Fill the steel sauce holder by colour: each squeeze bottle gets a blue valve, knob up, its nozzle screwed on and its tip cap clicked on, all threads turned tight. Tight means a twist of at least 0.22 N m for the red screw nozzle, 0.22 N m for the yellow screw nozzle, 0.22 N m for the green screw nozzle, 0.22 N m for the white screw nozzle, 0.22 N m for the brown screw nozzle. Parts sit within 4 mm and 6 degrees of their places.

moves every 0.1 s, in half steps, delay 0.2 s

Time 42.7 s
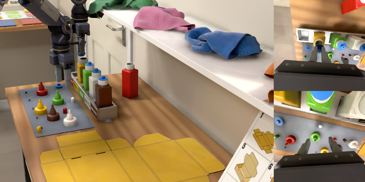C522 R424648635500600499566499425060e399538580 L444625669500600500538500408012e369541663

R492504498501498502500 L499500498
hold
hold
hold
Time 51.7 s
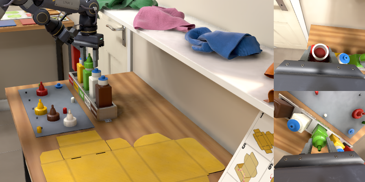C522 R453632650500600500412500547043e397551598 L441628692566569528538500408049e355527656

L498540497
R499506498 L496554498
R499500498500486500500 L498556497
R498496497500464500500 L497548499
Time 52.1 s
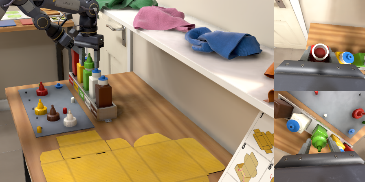C522 R453633650500600500411500546055e398551598 L441638692567570527538500407049e360531658

R498496497500436500500 L498532497500500500517
R498498497500406500500 L498516497
R499498498500388500500
R499498498500380500500 L499498498
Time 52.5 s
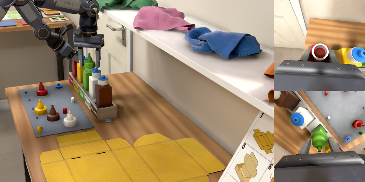C522 R453633649500600499400500494055e399551597 L441645692567570527538500407049e365536660

R499498498500378500500
R498498497500380500500
R498498497501380502500
R499498498501378502500
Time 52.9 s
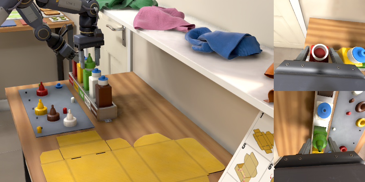C522 R453633649500600499432500426055e403551593 L441644692567570527538500407066e365536660

R499498498500380500500 L492492496
R497498499500380500500 L480482492499500503500
R496498498500378500500 L465466485498500504500
R498498497500380500500 L451448478497500507500
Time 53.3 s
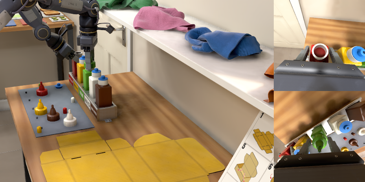C522 R453633650500600500525500403055e407552589 L438642691566571527538500407066e364534659

R498498497500378500500 L438436470494500516462
R499498498500378500500 L430434461486502533500
R499498498500376500500 L431464455481502550500
R499498498500380500500 L441526460476500560500
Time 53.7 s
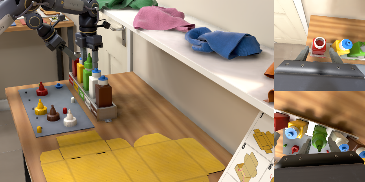C522 R453632649500600500591500458055e411553586 L425630684553582521537500407066e348523654

R499500498500378500500 L454572468476500565500
R500500500500378500500 L465588478476500560500
R499500498500380500500 L474574484481498547500
R496498498500380500500 L480554489486498533500
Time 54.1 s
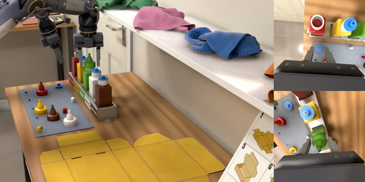C522 R453633649500600500594500534055e414555583 L417642679518598507537500407028e356528654

R496498498500378500500 L489532491493500522500
R496498498500380500500 L494512495497500509500
R497498499500390500483e516520492
R499498498500414500500
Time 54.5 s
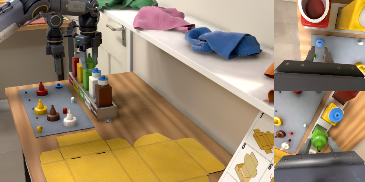C522 R452632649500600500524500597055e417558581 L415650677500600500538500407028e365534656

R499498498500442500500
R499498498500474500500
hold
hold
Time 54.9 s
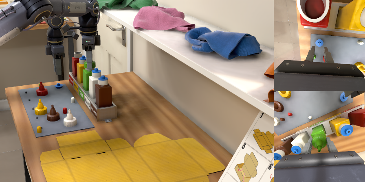C522 R453632649500600500489500599044e419560580 L415650677500600500538500407028e365534656

R499498498500500500494
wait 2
R499498498500524500500 L499512498
R499498498500554500500 L500530500
R497498499500586500500 L500548500
R497498499500608500500 L499556498
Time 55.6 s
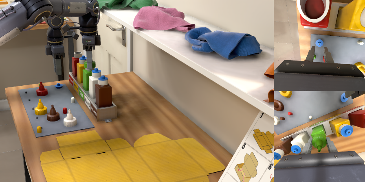C522 R453632649500600500500500600044e418559580 L415652677500600500538500407028e367536656

R496498498500620500500 L499548498
R498500497500622500500 L497534499500500500472
R499500498500620500500 L499516498
R499500498500622500500
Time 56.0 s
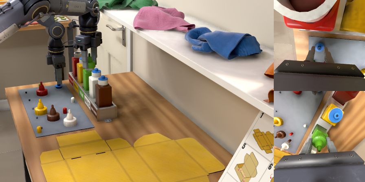C522 R452633649500600500570500571044e415556582 L415662677500600500538500407028e372541658

R499500498500622500500
R499500498500622500500
R499500498500622500500e489496512
R498500497500622500500
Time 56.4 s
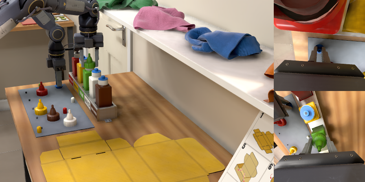C522 R452633650500600500598500480044e412554585 L415664677500600500538500407012e373542658

R498500497500622500500
R499500498500620500500
R499500498500622500500
R499500498500620500500
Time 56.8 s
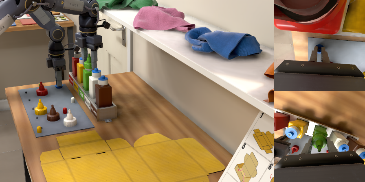C522 R453633649500600500546500411044e408552588 L415664677500600500538500407011e373542658

R499500498500624500500
R499500498500622500500
R499500498500622500500
R499500498500622500500
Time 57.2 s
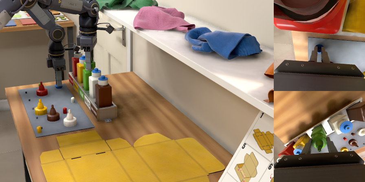C522 R453633649500600500471500404044e404551592 L415664677500600500538500407011e373542658

R499500498499622498500
R499500498499622498500
R499500498499622498500
R499500498502616499512
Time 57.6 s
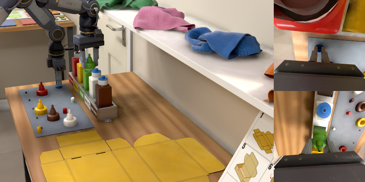C522 R453633650500600500408500462044e400551596 L415664677500600500538500407011e373542658

R499500498502598499500
R499500498499572498500
R499500498499538498500
hold
